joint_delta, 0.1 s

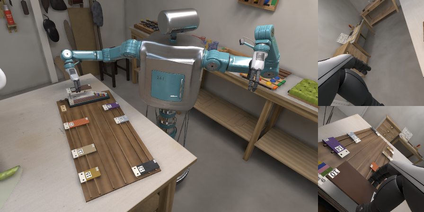R joints -43 44 72 88 98 -97 -82, 156 -605 126, 0 0 -100, 74 67 0, 52, tips 15 11 125, 22 78 125, 4 79 126. L joints -8 87 72 123 100 -108 32, 314 411 450, 0 0 -100, -100 0 0, 96, tips 15 12 123, 21 -106 124, 4 -106 125. Torso joints 320. Base. Camera 1277 176 937, -79 -15 -59, -23 97 5

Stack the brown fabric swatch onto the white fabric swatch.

R502499495498498503496486t502528495i499482497m500489498
